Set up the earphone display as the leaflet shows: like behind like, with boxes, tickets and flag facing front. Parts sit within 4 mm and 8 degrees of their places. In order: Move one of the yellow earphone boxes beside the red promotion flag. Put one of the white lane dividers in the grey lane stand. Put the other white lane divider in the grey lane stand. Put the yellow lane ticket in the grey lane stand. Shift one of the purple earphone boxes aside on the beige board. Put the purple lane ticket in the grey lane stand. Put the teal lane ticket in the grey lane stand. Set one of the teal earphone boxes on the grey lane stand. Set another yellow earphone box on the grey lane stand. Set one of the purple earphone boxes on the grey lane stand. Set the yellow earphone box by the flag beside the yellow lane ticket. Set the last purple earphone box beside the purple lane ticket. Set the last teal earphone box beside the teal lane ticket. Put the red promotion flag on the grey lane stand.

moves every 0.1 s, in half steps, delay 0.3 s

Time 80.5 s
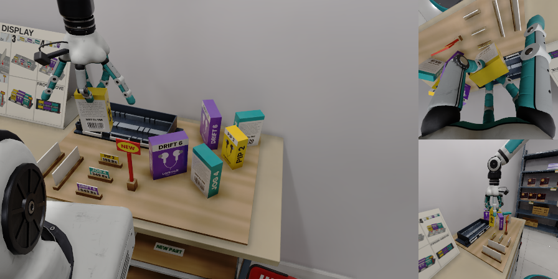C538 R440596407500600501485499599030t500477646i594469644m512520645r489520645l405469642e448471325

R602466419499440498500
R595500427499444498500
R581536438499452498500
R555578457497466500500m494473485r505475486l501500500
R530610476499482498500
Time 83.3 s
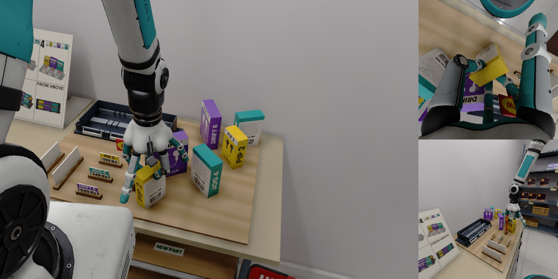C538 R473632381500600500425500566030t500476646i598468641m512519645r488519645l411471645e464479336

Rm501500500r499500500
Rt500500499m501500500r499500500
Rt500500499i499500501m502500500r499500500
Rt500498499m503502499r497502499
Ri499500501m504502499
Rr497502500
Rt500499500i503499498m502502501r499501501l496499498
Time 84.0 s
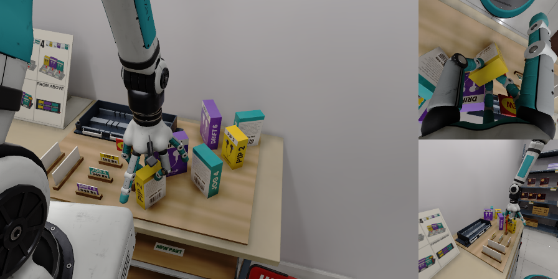C538 R473632381500600500425500566035t500473646i599468641m513521646r487521645l411471645e464479336

R500486497i509497493r498501501l488496493
R500460497t500499501m501501501r498501501l487496492
R499430498t500499501i506498496m501501501l488496492
R499402498i504499497r499501501l491497494
R484396502500496500500t500502500i509497492m499499501r501499501l488496491
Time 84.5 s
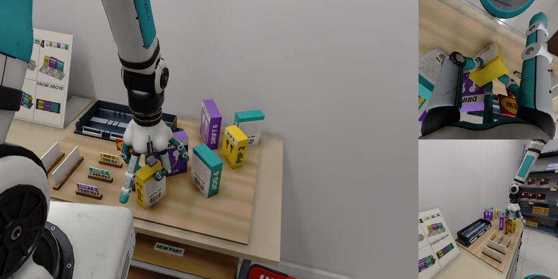C538 R473631380500600500425500566041t500471646i602467639m517524646r484523645l404469641e463476333

R456416512500488500500t500506500m497495500r503496501
R426450523500480500500t500509500m495493500r505493500
R398486532500474500500t500510500m494491500r506491500
R382516537498470501500t500505499m498496499r503496499
R380538536498470501500t500512494i500500499m493490495r507490495l502501502
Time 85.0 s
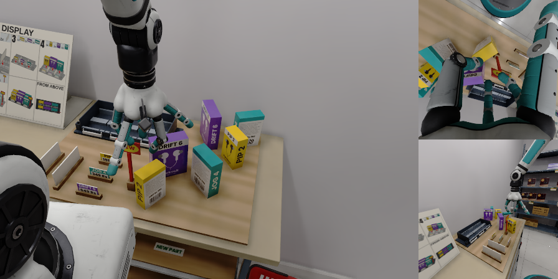C538 R464607383500600501420500560035t500475647i610464632m515521647r485521647l388463629e456468316

R385552535501470502500t500502500i502499498m499498500r501498500l500501500
R390564531501472502500t500501502m498498501r502498501l500500499
R395572529501474502500t500497502m501502501r499502501l499500499
R404580527501474502500t500512493i500500499m493491494r507490494l503501502
R423580522500478503500t500501500i501500499m500500501r500499500l499500500
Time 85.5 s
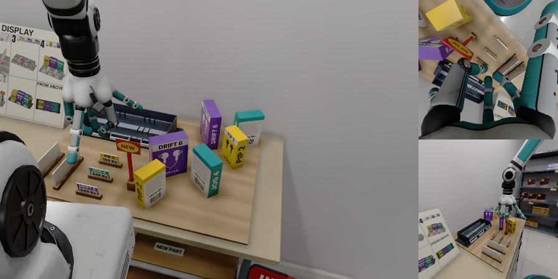C538 R436616392501600500408501538015t500485644i610464632m510513645r491513645l388464630e444475331

R450572514500486503500t500502499m499498499r501498499l500500501
R475556507501494502500t500507496i500501500m495494496r505495496l504501503
R493532501t500516490i497501503m491488491r509488491l506502505
R502514499t500512493i494502505m493491494r507491494l506502505
Rt500504498i493502505m495496497r505496497l506502505
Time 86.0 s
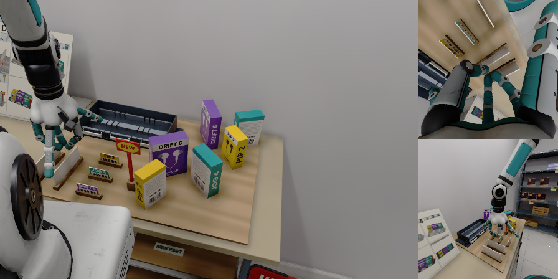C538 R415636398501600499402501521009t500488644i610464632m508511645r492510644l388464630e432489346

R502500499t500489507i505498496m503507505r497507505l494498495
hold
Rm502506503
R502506499i504499496
R499518498
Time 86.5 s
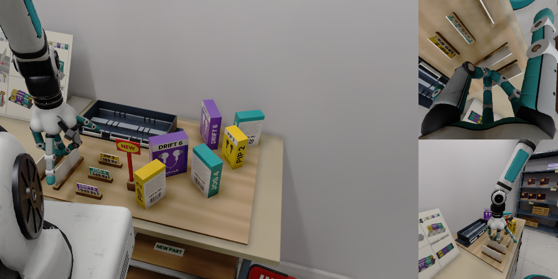C538 R414639399501600500402501521009t500488645i608465633m508510646r492510645l390464632e432490347

R497528500i504499496
R499530498
R500524497t500504500m499498500r502497500
R502514499t500506500m498496500r503496500
R502506499r503495500
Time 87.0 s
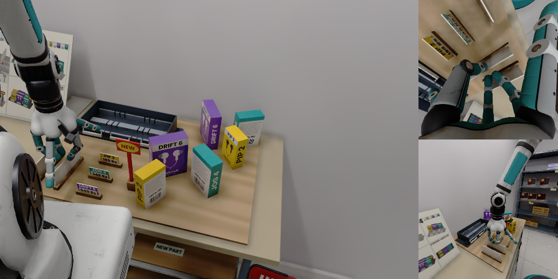C538 R414644399501600500402501521015t500485647i609465633m509513646r491512647l387464629e430494350

Rt500506499m497496500r504495499
Rt500506500m497496500r504495501
Rt500504500m496496500r505495502
Rt500501499m496496500r502497498
Rt500504497i502499498m497496497r505494494l501500501
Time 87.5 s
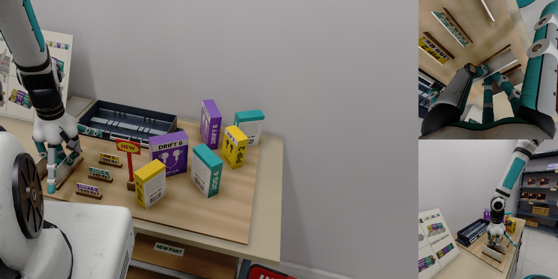C538 R414647399500600500402501521004t500491647i609464632m507509647r493508648l387464629e430495351

Rt500507495i499500501m496495495r505493492l504501504
Ri497501503r505494494l507502506
Ri496502504l507502506
R502490499t500506497i495502504r505494496l506502505
R502476499l506502505
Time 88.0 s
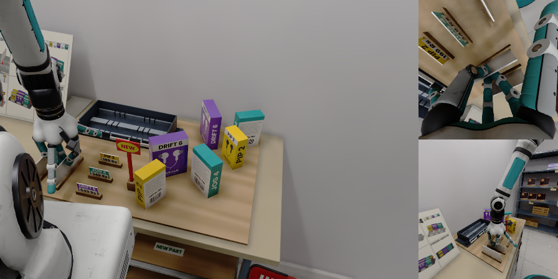C538 R414647399500600500402501521002t500492647i608465633m507507647r494507648l389464631e430496351

R504460505
R509448521
R518446549
R528456585
R536470610
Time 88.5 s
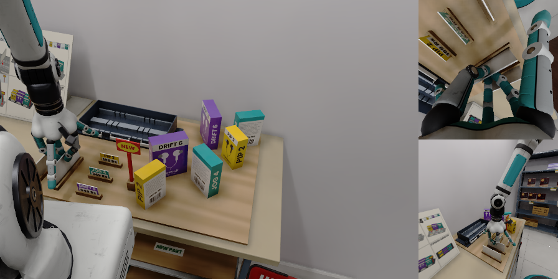C538 R414641400500600500402500521002t500493647i601467639m507508647r494508648l398467638e432491348

R539484620i501499499l499500499
R540496621
R540504619501498502500
R538510610
R532514592
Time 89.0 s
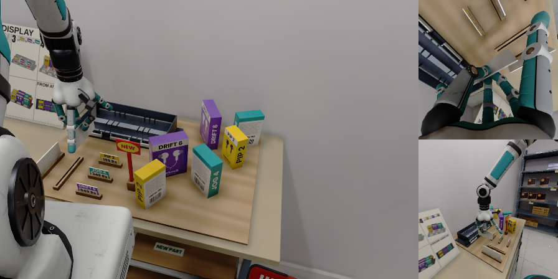C538 R422633426500600499402500521002t500493647i600468640m507508647r494508648l399467639e438500357

R523516568
R515516544
R509514524
R505510506
R502504499
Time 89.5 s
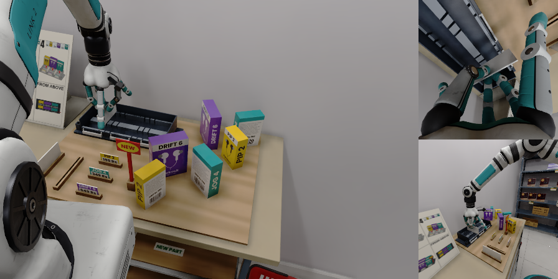C538 R430637451500600499402500520002t500493647i599468641m507508647r494508648l402468641e442519367

hold
hold
hold
R503498498
hold
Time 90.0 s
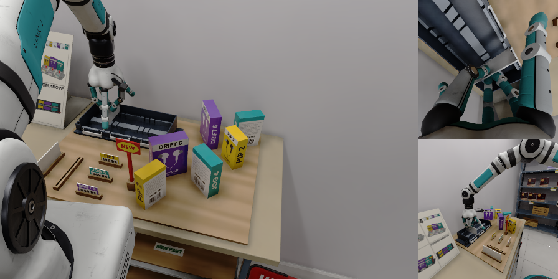C538 R430639453500600500402500520002t500493647i599468641m507508647r494508648l402468641e442521368

hold
R502498499
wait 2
R503502500501500502500m495496497r505494496
R504504502501500504500
R506504501
R504504499
R502506499
R500508497
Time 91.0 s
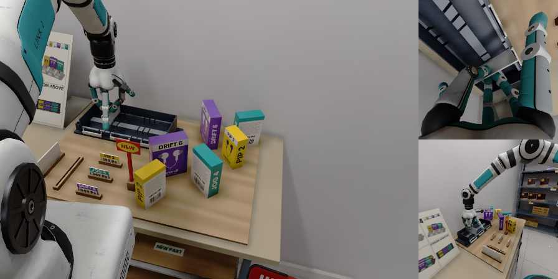C538 R431640454498600500402498520002t500493647i599468641m507508647r494508648l402468641e443522369

hold
hold
hold
R503508500
R503516500
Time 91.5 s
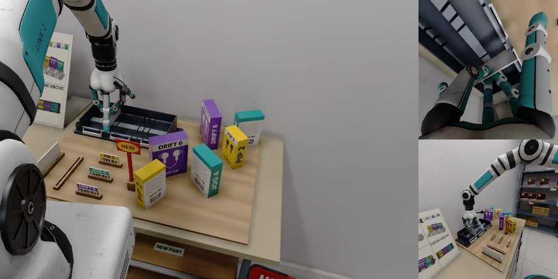C538 R431642454498600500402498520002t500493647i599467641m507508647r494508648l402468641e442523369

R503518500
R502514499
hold
hold
hold
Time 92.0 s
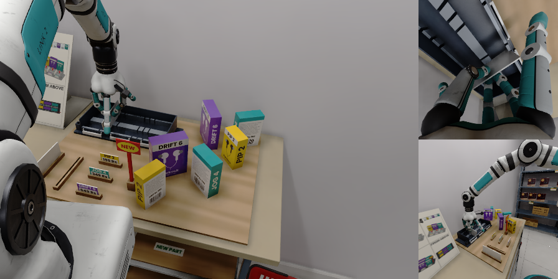C538 R431645454498600500402498520002t500493647i599467640m507508647r494508648l402468641e442525370

R503490498
R503476498
R502472499
R500476497
R502486496
R503490498
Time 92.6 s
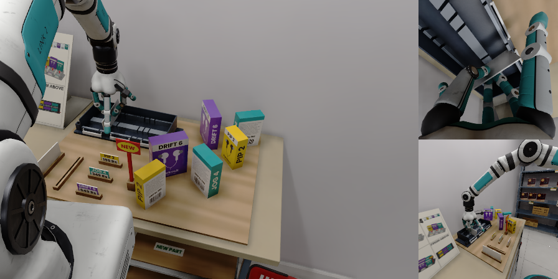C538 R431642454498600500402498520002t500493647i599467640m507508647r494508648l402468641e443523369

hold
hold
R500498497
hold
hold
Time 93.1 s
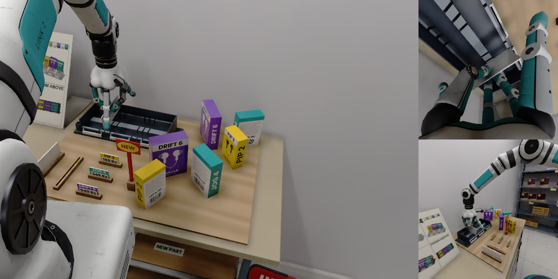C538 R431640454498600500402498520002t500493647i599467640m507508647r494508648l402468641e443522368

hold
hold
Rm496495497r506494495
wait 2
R499490483
R494484464498500501500
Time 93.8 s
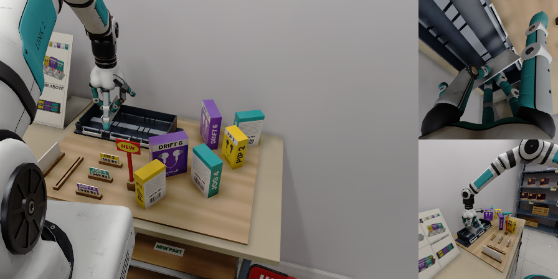C538 R431640454498600500402498520002t500493647i599467640m507508647r494508648l402468641e443522368

R489488435494500502500
R485498410490500503500
R480508394488500504500
R479514386488500504500
R480520388488500504500
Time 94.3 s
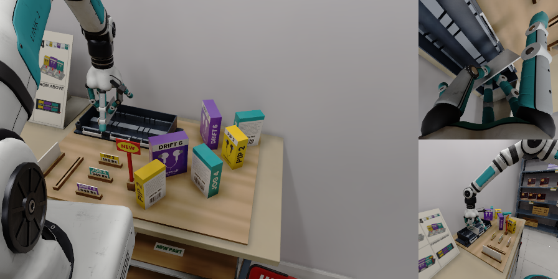C538 R428638441497600496402497520002t500493647i599467640m507508647r494508648l402468641e442512364

R481524395488500504500
R485526413490500503500
R488524433491500502500
R495522458
R498520478
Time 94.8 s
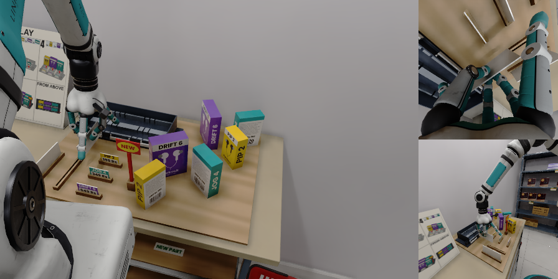C538 R423643415493599487402496520002t500493647i599467640m507508647r494508648l402468641e439503359

R501514489498500501500
R502506496
hold
R502498499t500504498m497497498r504495497l497499498
Rt500501499i501500500m499499499r502498499l499500499
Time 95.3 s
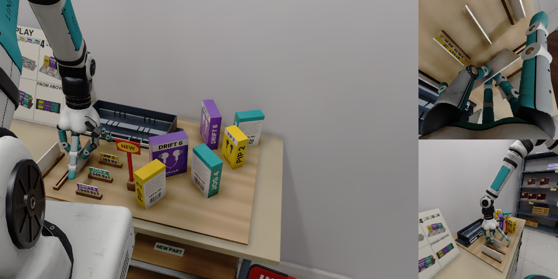C538 R421649407493598484402496520002t500493647i599467640m507508647r494508648l402468641e438504359

Rt500499500m500501500r500501500l501500500
Rl501500501
Rt500499500m501501500r499501500
Ri499500501
Rt500498500m501501500r499501500
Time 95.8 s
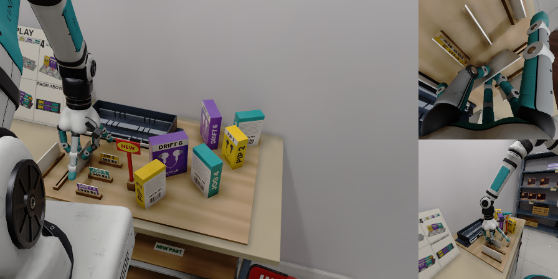C538 R421649408493598484402496520004t500492647i599467640m508509647r494509648l402468641e438504359

hold
Rt500498500i502499498m499500500r499501499l497499498
Ri507498495r500500499l492497494
Ri506498496m498499499l489497492
R500496497504500499500i511497491l491497493
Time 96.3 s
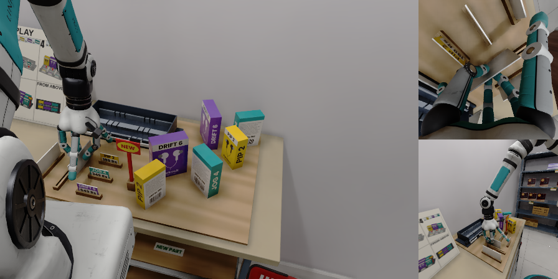C538 R421649408493598484402496520008t500489647i599467640m509510648r493510648l401468641e438504359

R500496497506500498500r501499499l493498494
R501494494508500497500i507498494l496499496
R499494493508502497500i505498496l497499497
R499494493508502497500i503499497l498499498
R499494496508500497500l498499498
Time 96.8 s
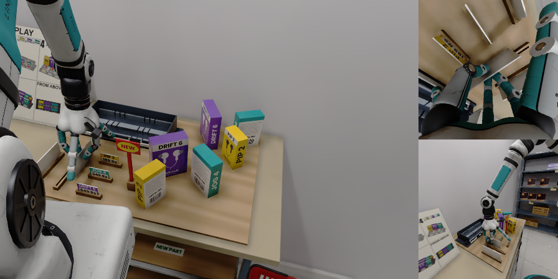C538 R421649407494599488402497520007t500489647i610464632m507509647r493509647l390464632e437502358

R499494496508500497500i502500498
R501494494509502495500i502499498
R499494493509502495500
R498494494508500497500i504499496
R501496494506500498500i503499497
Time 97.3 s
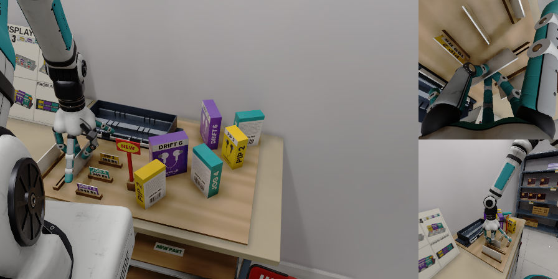C538 R421647407498600496402499521007t500489647i610464632m507509647r493509647l388463629e435499356

R502496496506500498500t500502500m498499500r502499500
Rt500506500m496496500r504496500
R502498499
Rm495494501r505494501
Rt500504497i501500499m497496497r504496498
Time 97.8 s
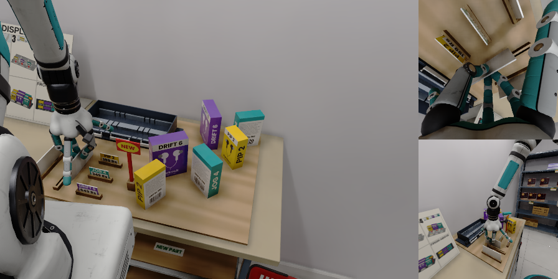C538 R420647406500600500402500521005t500490647i611464631m507509647r493509648l387463629e434497354

Rt500507495i499501501m495494494r505494494l505502505
Ri496502504l506502505
Rt500506496i495502504m495495495l506502505
Rt500505497i495501504m496495496r504495496l506502505
Ri496501503l506502505
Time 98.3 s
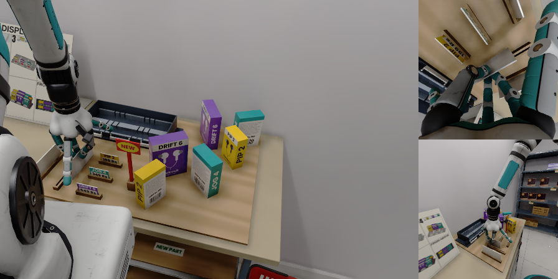C538 R420647406500600500402500521002t500493647i609465633m506508648r494508648l390465632e434498354

Ri495501503l506502505
hold
Ri497501502l502500501
R502496499i495502503l499500499
R502484499
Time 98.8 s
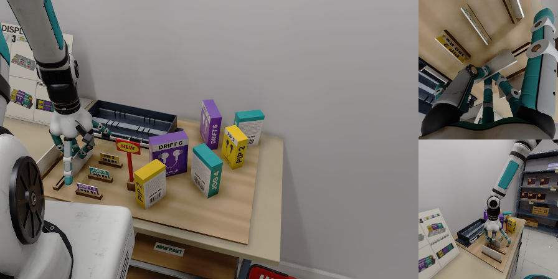C538 R420647406500600500402500521002t500493646i601467639m506508648r493508648l399467639e434497354

R502468499l501501501
R503454508i496501502l503501502
R509448524
R515450557l501500500
R521460588l501500500
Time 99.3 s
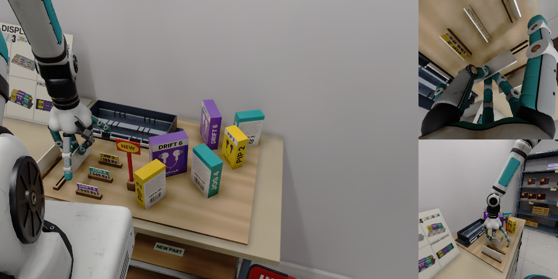C538 R420640408500600501402500521002t500493646i595469642m506508648r493508648l400468640e435494351

R523476607r504496497l502500501
R525492613l504501502
R527502611
R525508605
R520512586l502501501
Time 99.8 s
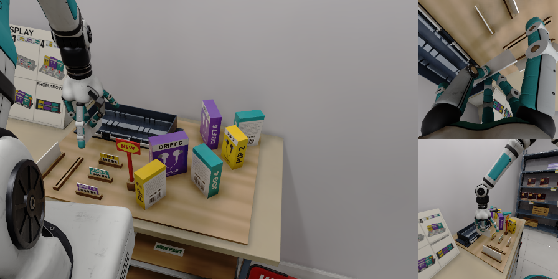C538 R425633430500600500402500521002t500493646i594469643m506508648r494508648l403468641e439500357

R516516566501500502500
R512516541
R507516522
R503510508
R503506500
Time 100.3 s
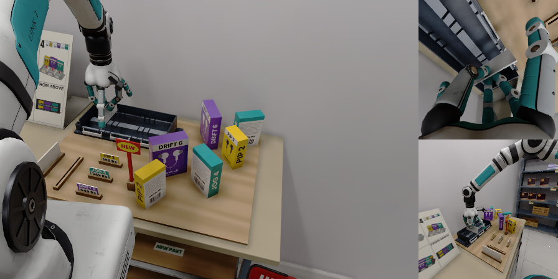C538 R430637452499600499402500521002t500493646i594469643m506508648r494508648l406470643e442518367

hold
hold
hold
hold
hold
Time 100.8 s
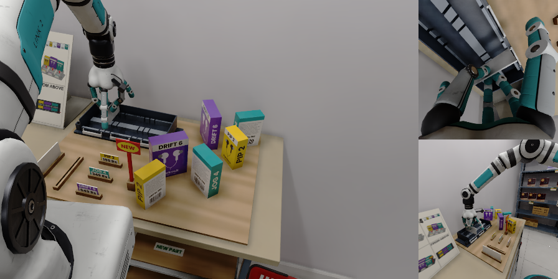C538 R430639453499600500402499521002t500493646i594469643m506508648r494508648l406470643e442521368

hold
R504502499501502502500
R506506501502502503500
R504506499502502503500
R503504498
R500506497
R500508497t500506497m495495496
hold
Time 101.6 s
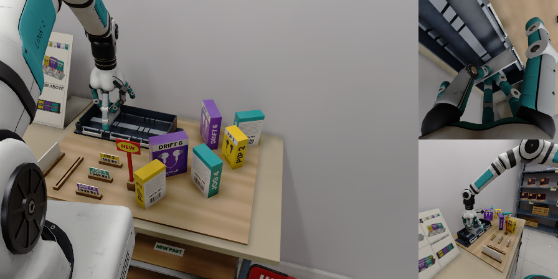C538 R431641454498600501403498523002t500493646i594469643m506508648r494508648l406470643e443521368

hold
hold
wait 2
R503506498
R503514498
R502516499
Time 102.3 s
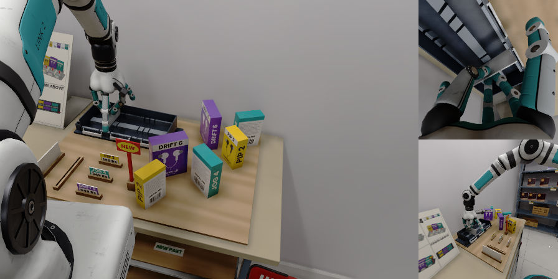C538 R431642454498600501403498523002t500494646i594469643m506508648r493509648l406470643e442522369

R502512499
hold
hold
hold
R500500497t500504497m497496497r503497498
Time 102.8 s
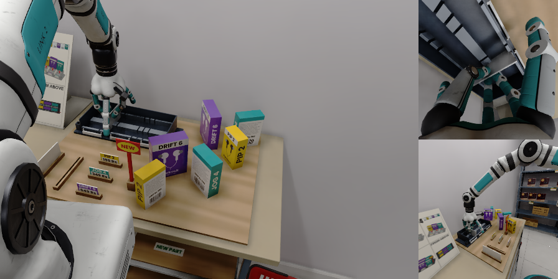C538 R431645454498600501403498523002t500494646i594469643m506508648r493509648l406470643e442524369

Rt500501499m499499499r501499499
Rt500499500m500501500r500501500
hold
Rt500499500m500501500r499501500
R503498498t500499500m501501500
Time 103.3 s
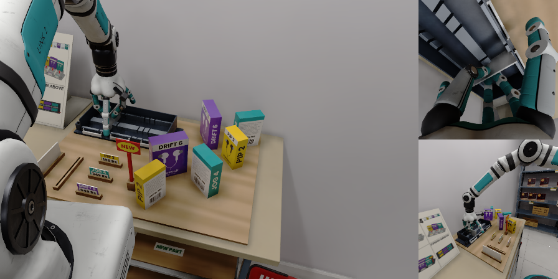C538 R431646454498600501403498523005t500492646i594469643m507510648r493510648l406470643e442524369

Rt500497500m502502500r498502500
Rt500494500i506498496m502503499r498503499l494498496
Ri512496492m501502499r499502499l488496493
Ri515495490r500501499l487496491
R502494499i513496491l489496491
R502476499t500498501i508498494
R499458496i504499496
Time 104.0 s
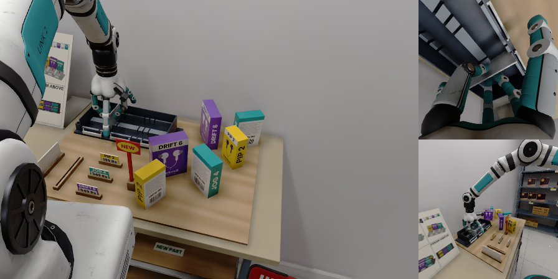C538 R431646454498600501403498523013t500487646i601467638m509512647r491512647l398467638e442524369

R490456477t500499500
R477466457
R461476431i504499496
R448482411499498498500i504499496
R441486399
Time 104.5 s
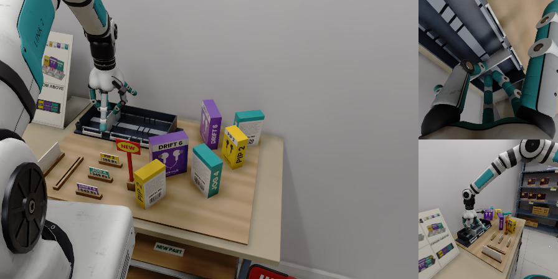C538 R428638449498600502403497523014t500485647i609465633m509512647r491512647l395466636e441515366

R439490397i504498496
R441494396499500498500
R441498396
R442502401497498500500
R445506408497498500500
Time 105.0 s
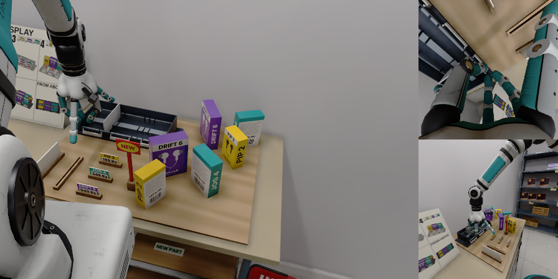C538 R412635424499600502402499522014t500485646i611464631m509512647r491512647l395466636e433499354

R459512428i501500499
R473514450
R487512474
R498510491
hold
